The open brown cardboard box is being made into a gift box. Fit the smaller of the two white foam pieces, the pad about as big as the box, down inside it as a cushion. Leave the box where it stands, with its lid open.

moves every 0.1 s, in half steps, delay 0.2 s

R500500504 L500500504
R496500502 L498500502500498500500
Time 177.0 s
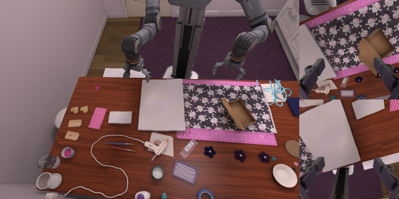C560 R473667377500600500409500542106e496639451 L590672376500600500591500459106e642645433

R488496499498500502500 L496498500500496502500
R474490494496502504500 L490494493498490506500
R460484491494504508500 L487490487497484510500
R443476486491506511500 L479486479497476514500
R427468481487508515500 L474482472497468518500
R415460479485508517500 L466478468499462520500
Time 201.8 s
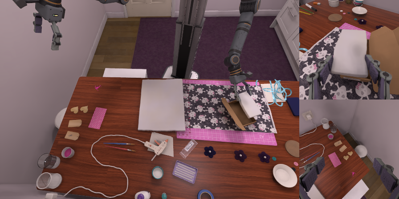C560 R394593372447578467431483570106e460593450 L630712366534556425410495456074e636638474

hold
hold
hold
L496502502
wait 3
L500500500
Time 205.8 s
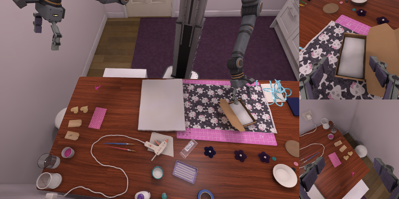C560 R395593372447578467431483570106e460594450 L627707361532567433410498456092e639637468

L504466506
L502484502
L500496502498500500500
L500500502
hold
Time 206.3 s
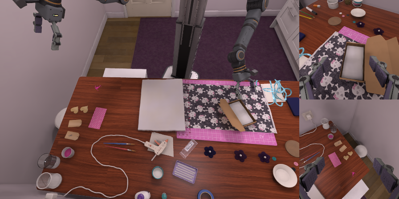C560 R394593372447578467431483570106e460593450 L627699362533562429410498456092e643634470

L500502504
L493504512498500498500
L487510521496500496500
L469520540493502492500
L454530557489504487500
L437544570485504481500
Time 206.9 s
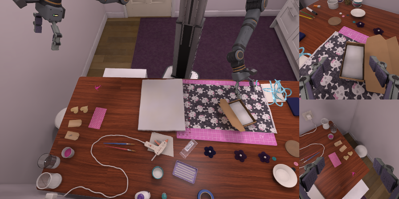C560 R395593372447578467431483570106e460594450 L626700364534560428410498456092e640635473

L425554573482504475500
L414562559478506473500
L407566538478508471500
L415566507478508473500
L429560481480508475500
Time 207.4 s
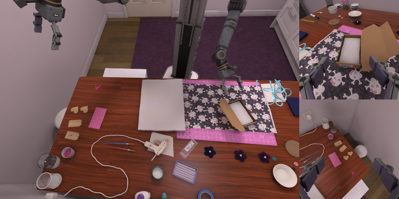C560 R394593373447578467431483570106e460593450 L612710377541545420410508458092e614643486

L456546459485508483500
L483532447491506489500
L510520442
L524512443
L529506450
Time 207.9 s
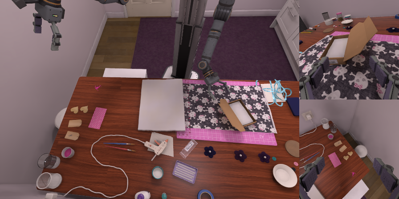C560 R394593372447578467431483570106e460594450 L601720371542528414409516461092e601648471

L525502457
L522498471
L515496483
L512494493
L510492501
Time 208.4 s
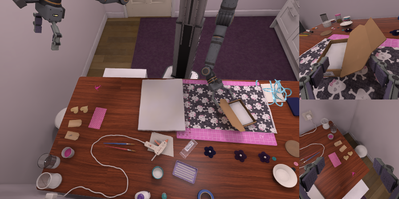C560 R394593372447578467431483570106e460594450 L605721362542528414409516461092e603648464

L508492502
L506494502
L506496502
L506496502
L506494502
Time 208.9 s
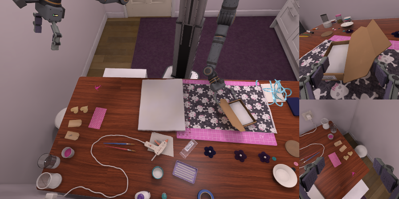C560 R394593373447578467431483570106e460594450 L607719361542529414409516461092e605648466

L506494504
L506494504
L506494502
L506496502
L506496502
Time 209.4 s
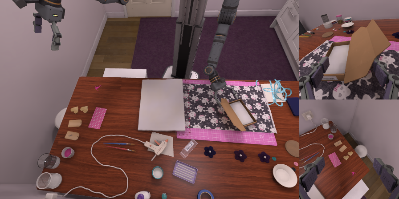C560 R394593372447578467431483570106e460594450 L608718362542529414409516461092e607648467

L506496502
L506496502
L506496502
L506496504
L506496502
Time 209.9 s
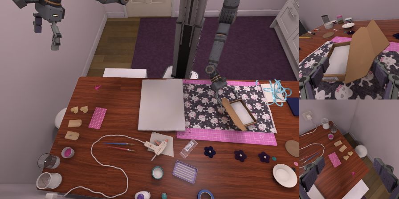C560 R394593372447578467431483570106e460594450 L609716362542529414409516461092e608648469

L504498502
hold
hold
hold
L500504502498502504500
L500506500495504510500
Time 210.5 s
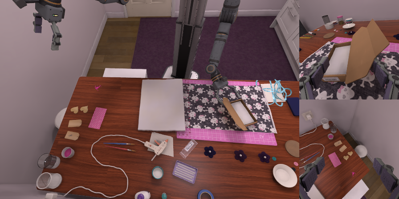C560 R394593372447578467431483570106e460594450 L610715362542529414409516461092e609647469

L500510498491508519500
L500514496488510527500
L500518496486512533500
L498518496488514537500
L496518496488514539500
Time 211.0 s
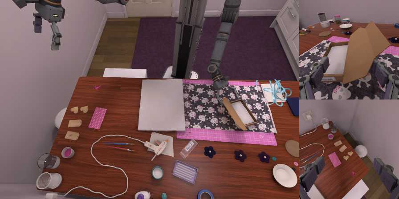C560 R394593372447578467431483570106e460594450 L610717361533528410406501466092e611647469

L494518496490510539500
L496514498492506536500
L498510500494502530500
L500506502495498520500
L502504504497496514500
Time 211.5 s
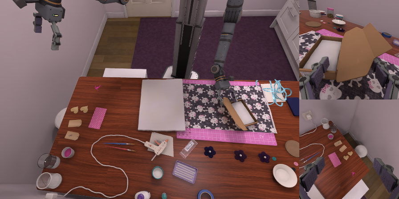C560 R394593372447578467431483570106e460594450 L609720360519528406408473473092e614646468

L504502504497496512500
L506502504497496512500
L506502504497498510500
L504502504497498510500
L504502504498498508500
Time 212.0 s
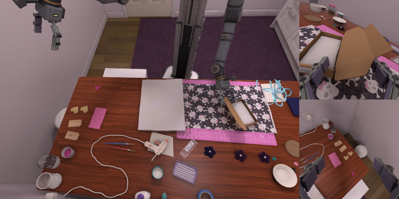C560 R394593372447578467431483570106e460594450 L609720361519528406411464471092e615646468

hold
L504502502500498504500
hold
hold
hold
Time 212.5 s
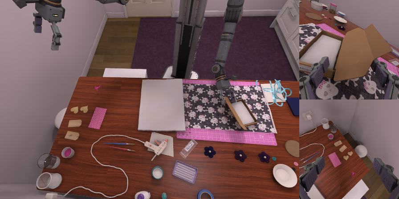C560 R394593372447578467431483570106e460594450 L610720361519528406413460471092e615646469

hold
hold
L500504502500500502500
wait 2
L500502502498498502500
hold
L500502502500500500500
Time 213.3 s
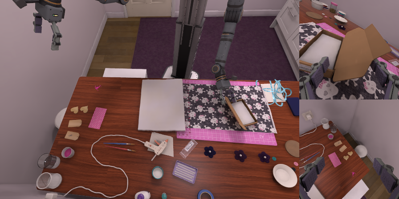C560 R394593372447578467431483570106e460594450 L610721361519528406414459470092e615646469

L500502500502502494500
L500502500503504486500
L498502500503506478500
L498502502506508472500
L496502504506510470500
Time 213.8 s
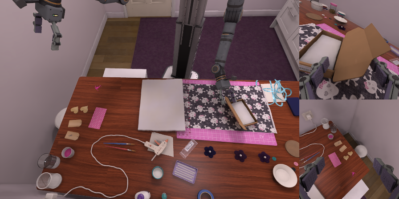C560 R394593372447578467431483570106e460594450 L610721361519528406411465471092e615646468

L496502508506510470500
L493502524508508472500
L490502539507504476500
L486500561509500481500
L484496571509498485500
